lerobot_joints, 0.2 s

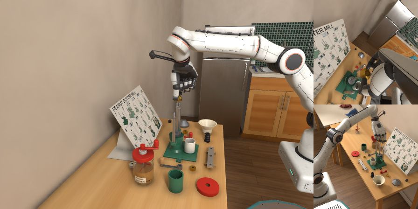R joints -18 37 48 -79 130 56, 704 93 278, 1 8 -100, 1 -100 -8, 21, tips 24 37 155, 24 95 156, 9 64 89, -14 61 79, -32 59 72. Torso joints 424. Base. Camera 545 945 568, 28 -90 -34, -96 -29 -1
{"j1.pos": -18.4, "j2.pos": 37.0, "j3.pos": 47.7, "j4.pos": -79.0, "j5.pos": 129.9, "j6.pos": 56.2, "grip.pos": 15, "thumb_x.pos": 23.8, "thumb_y.pos": 37.3, "thumb_z.pos": 155.4, "index_x.pos": 24.0, "index_y.pos": 95.3, "index_z.pos": 156.0, "middle_x.pos": 9.2, "middle_y.pos": 64.1, "middle_z.pos": 89.0, "ring_x.pos": -14.2, "ring_y.pos": 61.0, "ring_z.pos": 79.3, "little_x.pos": -31.8, "little_y.pos": 59.1, "little_z.pos": 72.5, "t1.pos": 424.1, "forward.pos": 0.0, "left.pos": 0.0, "turn_left.pos": 0.0}

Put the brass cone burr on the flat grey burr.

{"j1.pos": -17.6, "j2.pos": 35.1, "j3.pos": 50.7, "j4.pos": -74.2, "j5.pos": 125.5, "j6.pos": 59.8, "grip.pos": 5, "thumb_x.pos": 24.8, "thumb_y.pos": 50.1, "thumb_z.pos": 150.8, "index_x.pos": 25.9, "index_y.pos": 84.9, "index_z.pos": 152.2, "middle_x.pos": 9.3, "middle_y.pos": 63.3, "middle_z.pos": 89.7, "ring_x.pos": -14.4, "ring_y.pos": 61.4, "ring_z.pos": 79.0, "little_x.pos": -31.3, "little_y.pos": 59.1, "little_z.pos": 72.6, "t1.pos": 424.1, "forward.pos": 0.0, "left.pos": 0.2, "turn_left.pos": 0.0}
